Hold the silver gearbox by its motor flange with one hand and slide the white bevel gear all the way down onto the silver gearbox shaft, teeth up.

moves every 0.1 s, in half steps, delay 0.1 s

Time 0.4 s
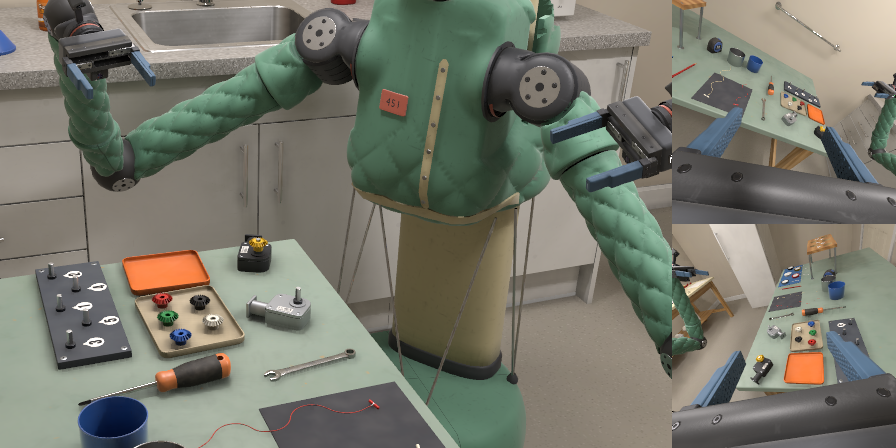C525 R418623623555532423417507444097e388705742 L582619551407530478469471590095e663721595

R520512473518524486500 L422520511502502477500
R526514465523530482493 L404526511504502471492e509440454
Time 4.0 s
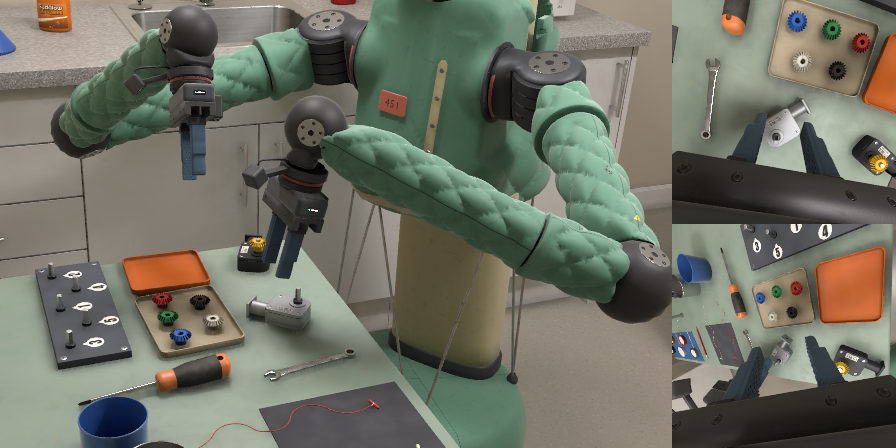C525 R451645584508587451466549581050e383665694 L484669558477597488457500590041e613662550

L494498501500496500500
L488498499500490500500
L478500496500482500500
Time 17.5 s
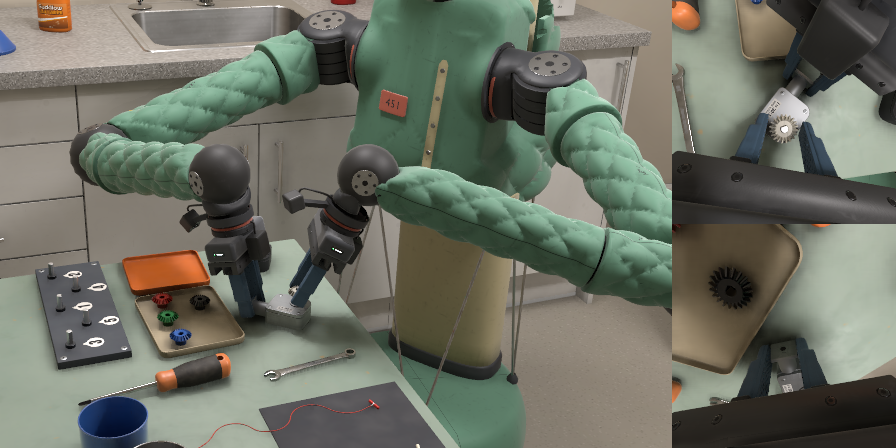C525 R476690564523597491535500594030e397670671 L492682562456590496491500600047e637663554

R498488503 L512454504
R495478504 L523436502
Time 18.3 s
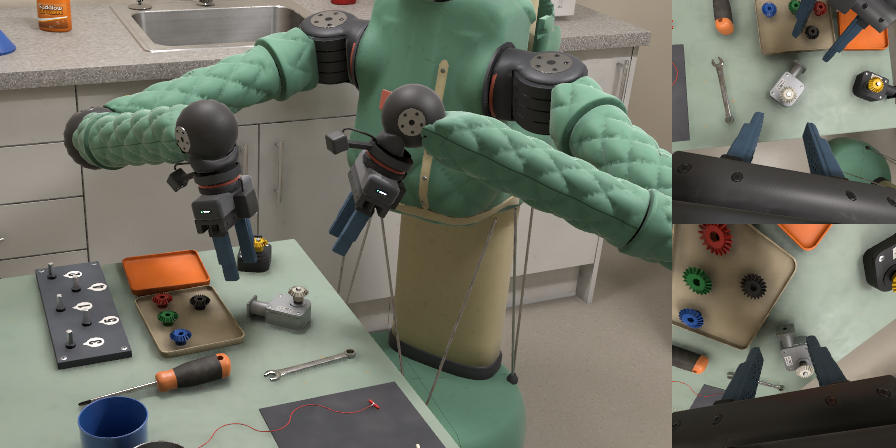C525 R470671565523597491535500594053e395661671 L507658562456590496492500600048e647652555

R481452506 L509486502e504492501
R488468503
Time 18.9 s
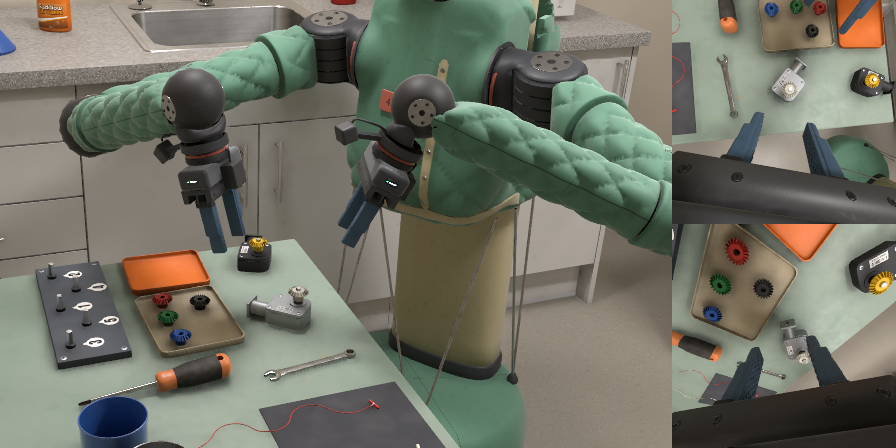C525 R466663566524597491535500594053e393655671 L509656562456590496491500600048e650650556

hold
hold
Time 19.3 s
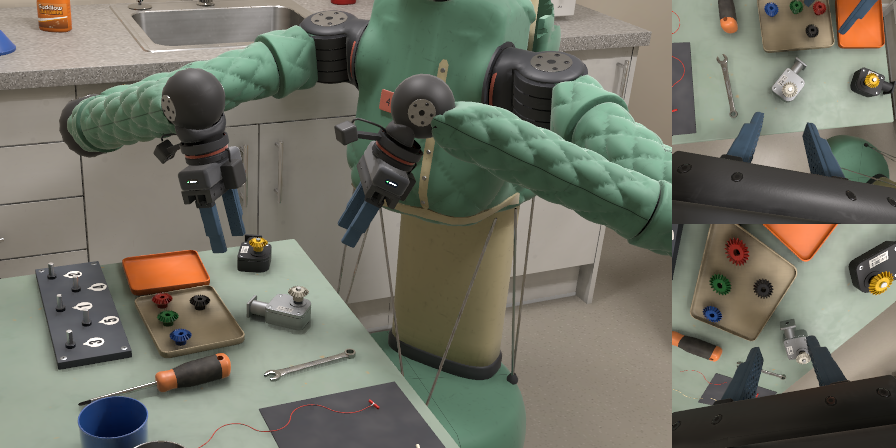C525 R466663566524597491535500594053e393655671 L509656562456590496491500600048e650650556

hold
hold
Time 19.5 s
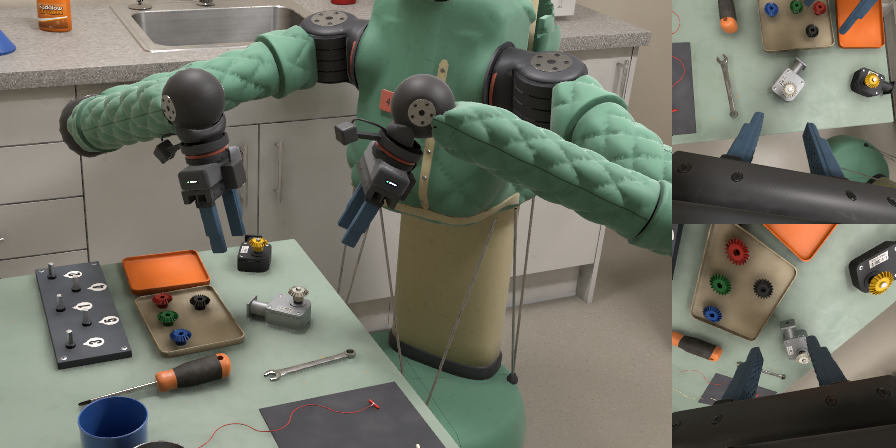C525 R466663566524597491535500594053e393655671 L509656562456590496491500600048e650650556

done
